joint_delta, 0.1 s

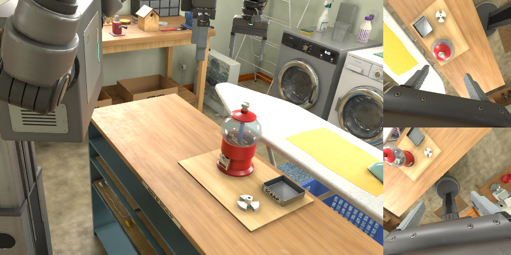R joints 161 9 -124 114 -40 56 -161, 379 -77 579, 0 0 -100, 0 -100 0, 110. L joints 130 23 -133 86 -68 38 39, 581 277 451, 0 0 -100, -96 29 0, 84. Torso joints 869. Base. Camera 283 -896 828, 11 87 -49, 99 -7 8

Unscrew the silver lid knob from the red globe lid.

R501500500499500501499500 L485503507499500486335497 B500500500
